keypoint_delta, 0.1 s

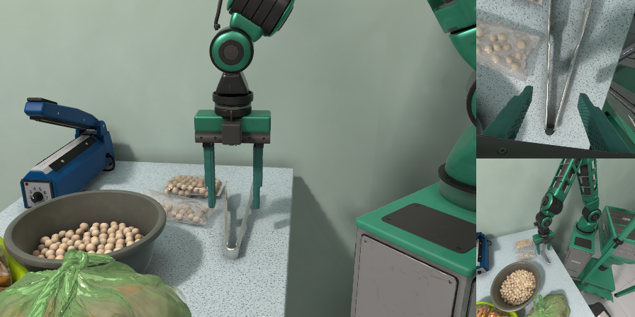R -10 371 783, 0 100 0, 100 0 -6, 70. Camera 439, 0 35 94, 100 1 0

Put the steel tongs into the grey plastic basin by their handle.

R500510505
